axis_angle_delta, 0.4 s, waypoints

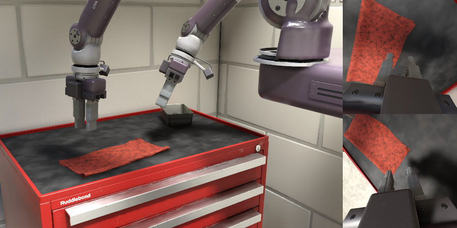R 503 178 118, 4 48 -87, 83 -51 -24, 30. L 511 406 89, 2 6 -100, 92 40 4, 30. Camera -375 751 378, 79 -55 -27, -57 -82 1

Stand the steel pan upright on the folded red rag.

right position: -5.0 -9.2 2.8; rotation: -0.98 0.10 0.15 6.8; gripper: 5.0
left position: 2.5 -9.9 1.2; rotation: 0.10 -0.01 -1.00 31.9
